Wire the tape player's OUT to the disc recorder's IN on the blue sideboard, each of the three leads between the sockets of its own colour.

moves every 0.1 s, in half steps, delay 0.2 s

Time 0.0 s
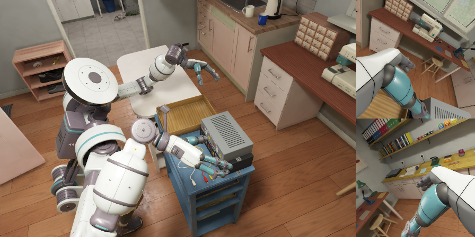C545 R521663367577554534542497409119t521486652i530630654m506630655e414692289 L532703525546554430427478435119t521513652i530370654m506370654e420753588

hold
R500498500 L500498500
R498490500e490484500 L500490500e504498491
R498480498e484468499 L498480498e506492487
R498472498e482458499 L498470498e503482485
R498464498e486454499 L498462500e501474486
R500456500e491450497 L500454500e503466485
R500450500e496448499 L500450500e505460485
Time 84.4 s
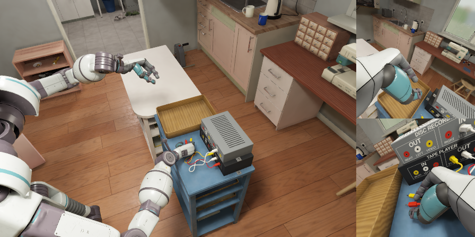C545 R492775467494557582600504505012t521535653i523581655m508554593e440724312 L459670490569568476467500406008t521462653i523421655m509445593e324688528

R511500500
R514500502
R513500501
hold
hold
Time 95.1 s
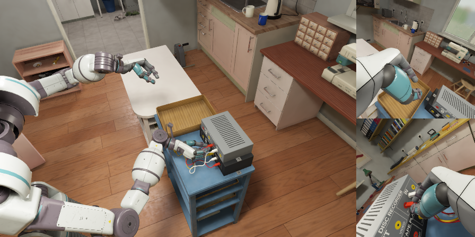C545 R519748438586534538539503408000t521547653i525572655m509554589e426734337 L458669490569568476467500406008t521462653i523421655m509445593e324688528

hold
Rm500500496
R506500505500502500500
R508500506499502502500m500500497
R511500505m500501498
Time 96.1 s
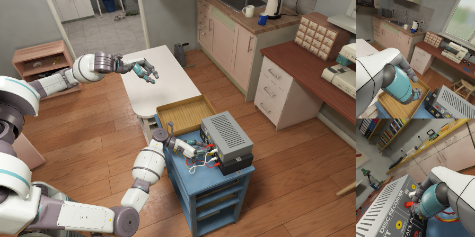C545 R520748439586536537538504408000t519547653i525572655m509556579e426734339 L458669490569568476467500406008t521462653i523421655m509445593e323688528

R521500507499500502500
R524500506499500502500
R524500506
R524502506
R519502506500500500500
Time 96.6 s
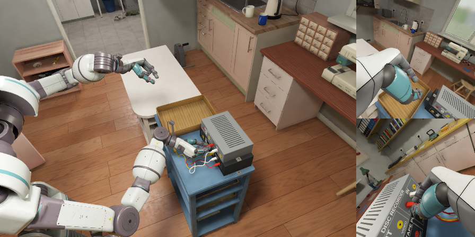C545 R520747439585538536538504407000t518547653i525572655m509556578e427733340 L458669490569568476467500406008t521462653i523421655m509445593e324688528

hold
hold
R507502503500500500500t505512497i502487496m500499501
R501502503t504503499i500495498m500500502
R501502503t504494500i499504499m500497509
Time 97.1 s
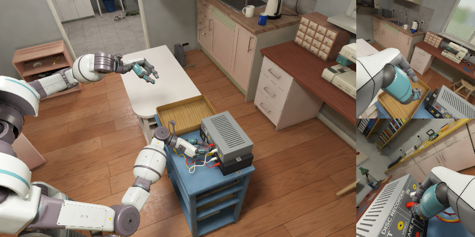C545 R521747439585538536537504407000t517547653i525572655m509556578e427733340 L458669490569568476467500406008t521462653i523421655m509445593e324688528

R501500503t503491501i499507500m500499513
R502496501t503490500i499507500
R500492500
R495484498t501498500i500501500m500500502e509496495
R491478496
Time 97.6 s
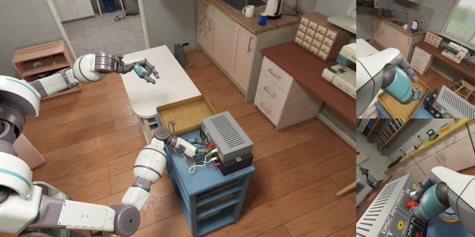C545 R521747439585538536538504407007t521539653i524578655m509554591e427733340 L459670490569568476467500406008t521462653i523421655m509445593e324688528

R485482493497492501500
R479492493497482501500t500501500
R472500494497472501500
R466502498495466502500
R458508501495462502500e506502419
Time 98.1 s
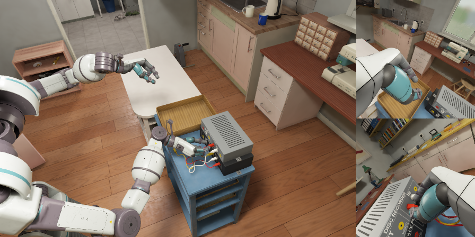C545 R517744438581540542545503411009t522537653i524579655m509554593e427734331 L459670490569568475467500406008t521462653i523421655m509445593e323688528

R455512504495462502500e507496420
R456514506495462502500e508494424
R454516510495460502500e505492430
R454520510495460502500e506490433
R456518511497462503500e511486437
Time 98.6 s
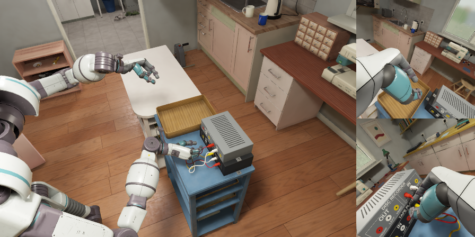C545 R505746440563544564572500430009t522537653i524579655m509554593e429734312 L458670490569568476467500406008t521462653i523421655m509445593e323688528

R458520512496462505500e513482442
R459522512494460504500e516478446
R459522512495460502500e518474449
R459526512495462502500e520474456
R462528516497462503500e522472461
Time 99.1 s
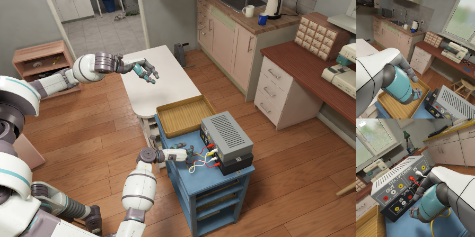C545 R492752444536549579591499459009t522537653i524579655m509554593e432729298 L458669490569568476467500406008t521462653i523421655m509445593e323688528

R464526517497460503500
R467532516494460504500
R468534517494462504500
R473536516494462504500e536462488
R477540516494460504500e542456495
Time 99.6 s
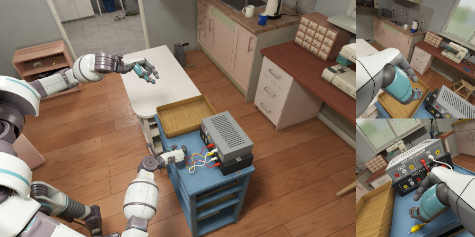C545 R481760448507553585600500492009t522537653i524579655m509554593e437722291 L458670490569568476467500406008t521462653i523421655m509445593e324688528

R490536513495460502500e548448500
R499532508495462502500e555440505
R505522504495468502500
R508514501497476503500
R508506501497486503500
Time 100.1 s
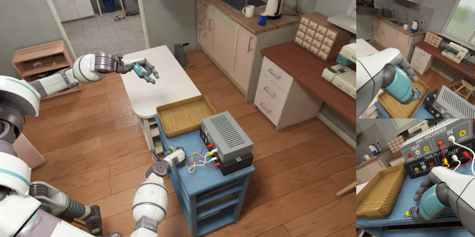C545 R475769451481556580597502522009t522537653i524579655m509554593e446713291 L458670490569568476467500406008t521462653i523421655m509445593e324688528

hold
hold
R500500500500500500500
hold
hold
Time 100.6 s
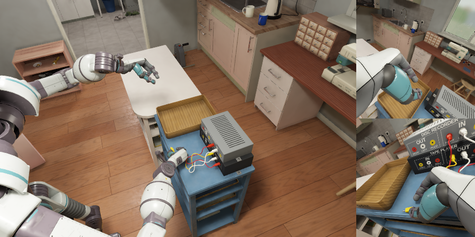C545 R476771451471558576594504533009t522537653i524579655m509554593e452706292 L459670490569568476467500406008t521462653i523421655m509445593e324688528

hold
hold
R497502507500496500500
R494506517500490500500
R494510524500486500500
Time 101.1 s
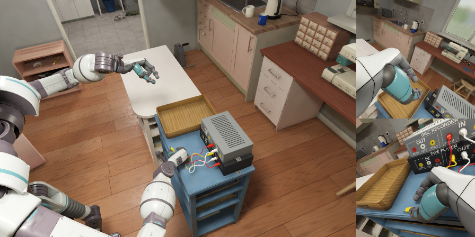C545 R476770451471557576594504533009t522537653i524579655m509554593e452706292 L459670490569568476467500406008t521462653i523421655m509445593e324688528

R494512524500484500500
R498510519500484500500
R503508512500488500500
R507508508500492500500
R510506507
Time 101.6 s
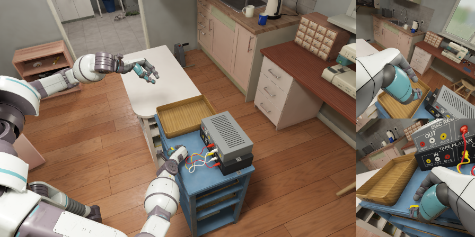C545 R474773456462557573590504544009t522537653i524579655m509554593e457702299 L459670490569568476467500406008t521462653i523421655m509445593e324688528

R516504509
R517502510t499500500
R519502511
R517500510
R512502508
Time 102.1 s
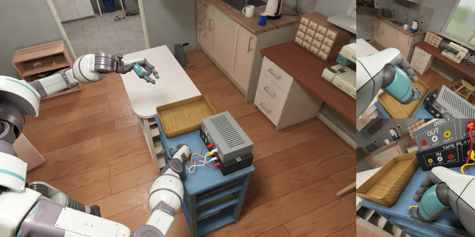C545 R477774458459557571588504547009t522537653i524579655m509554593e459699303 L458670490569568476467500406008t521462653i523421655m509445593e324688528

R506500505t498501500
R500500500
R496500498
hold
R498500499
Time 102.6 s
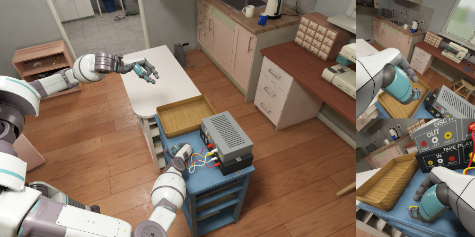C545 R480774460459557571588504547009t522537653i524579655m509554593e460698306 L458670490569568476467500406008t521462653i523421655m509445593e324688528

hold
Rt501500500
hold
R497504497
R494510493
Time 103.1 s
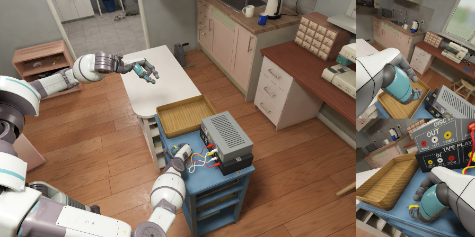C545 R479774460460557571588503547009t521538653i524579655m509554593e460698305 L459670490569568476467500406008t521462653i523421655m509445593e324688528

R494512493
R497508497500498500500
R500506500
Rt498499500
Rt498499500
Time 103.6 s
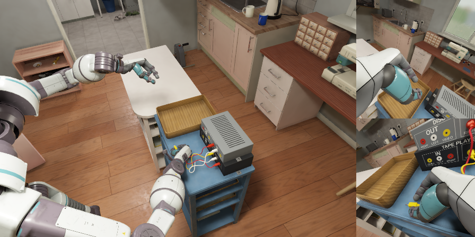C545 R478776459459557571588503548008t523538653i524579655m509554593e459699304 L458669490569568476467500406008t521462653i523421655m509445593e324688528

Ri499500500
Rt497499500
Rt498503500i500497500
R500508500t498504500i500496500
Rt499505500i501495500
Rt498505500i500495500
Rt498506500i500495500
R499508502t498506500i500494500
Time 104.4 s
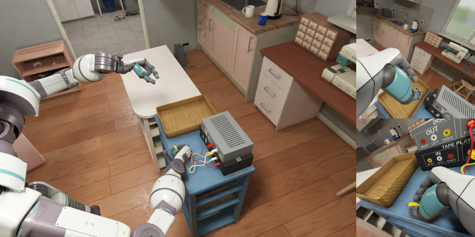C545 R478776459459557571588503548005t523540654i524576655m509554593e459699304 L458670490569568476467500406008t521462653i523421655m509445593e324688528

Rt498504499
Rt498508497i501492497m500500499
Rt499515495i502486495m500500496
Rt500520493i503482493
R500508500m500500496
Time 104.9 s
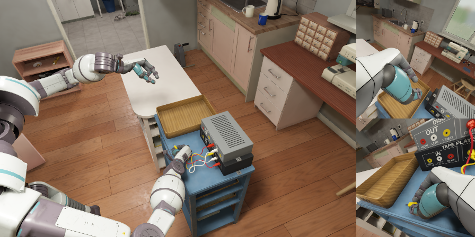C545 R478776459459557571588503548000t524543654i524572655m509554592e459700304 L458670490569568476467500406008t521462653i523421655m509445593e324688528

Ri503482493m500500496
Rm500500496
hold
Rm500500496
hold
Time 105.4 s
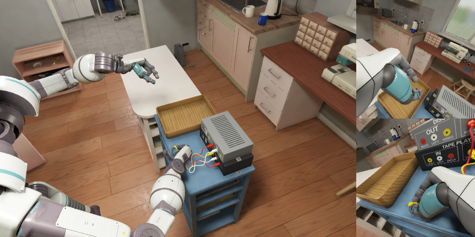C545 R478776459459557571588503548000t524544653i524572655m509554586e459700304 L458670490569568476467500406008t521462653i523421655m509445593e324688528

Rm500500496
hold
R500502500m500501497
R498494499
R499482497498506499500
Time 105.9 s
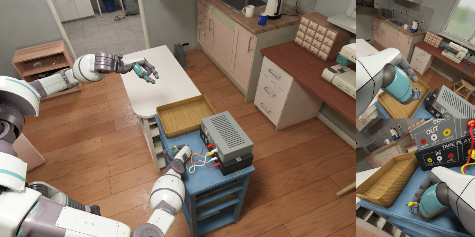C545 R478776459459557571588503548000t524544653i524572655m509554581e459700304 L458669490569568476467500406008t521462653i523421655m509445593e324688528

R499466493500518500500t500515495i503484495e486512472
R500454485500528500500t500510497i502489497m500501499e474528460
R506446476500534500500t500509497i501490497e466538454
R512444473500538500500t501511497i501488496e463540459
R518446469500540500500t502513496i502486495e465536467
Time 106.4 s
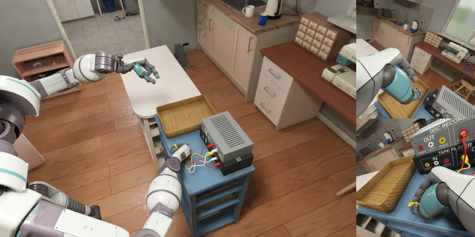C545 R479770457467557575593504538000t522545653i524573655m509556578e457701299 L459669490569568476467500406008t521462653i523421655m509445593e324688528

R524450467500540500500t502515496i503484495m500500501e469532475
R526456466501540498500t502517495i503483494e472528483
R528462462501540498500t502518494i503481493e476524489
R530462463502540501500e480522495
R532468462500540500500t503518494e484522502
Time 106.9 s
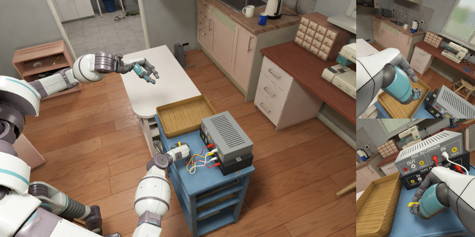C545 R486755448498558582600503500000t522545653i524572655m509556579e448710290 L459669490569568476467500406008t521462653i523421655m509445593e323688528

R534472463500540500500e487520510
R538472464500540500500e489518515
R539474463500540500500e491516520
R539478463498540499500e491518525
R541480463498540499500e493516530
